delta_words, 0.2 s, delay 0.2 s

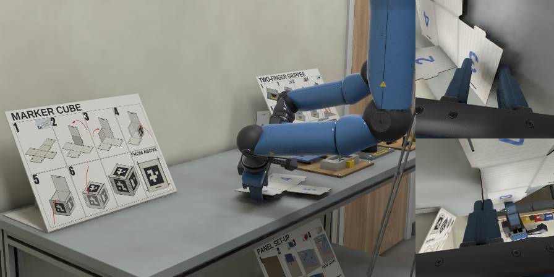R 175 423 1733, -36 62 -70, 89 0 -46, 1. L 137 461 1527, 15 73 67, -34 67 -66, 37. Base. Camera 496, 0 21 98, 100 0 0

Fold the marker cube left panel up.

R left 3 up 1 near 6 tipaway 4 tipright 2 close 1 L right 7 up 30 away 12 tipnear 4 tipleft 2 close 9 B500500500
